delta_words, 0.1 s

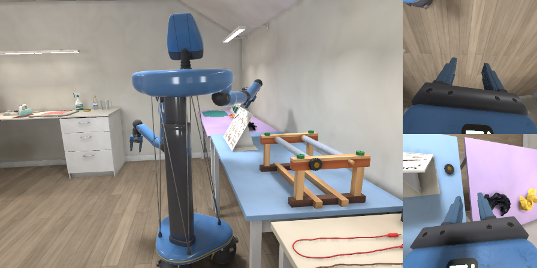R 383 286 2271, -40 86 33, -14 -41 90, 36. L -550 584 1997, -18 98 12, -98 -18 -1, 60. Base. Camera 1371, -1 23 97, 100 3 0

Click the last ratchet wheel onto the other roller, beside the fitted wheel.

R down 2 L down 1 tipaway 0 B500500500
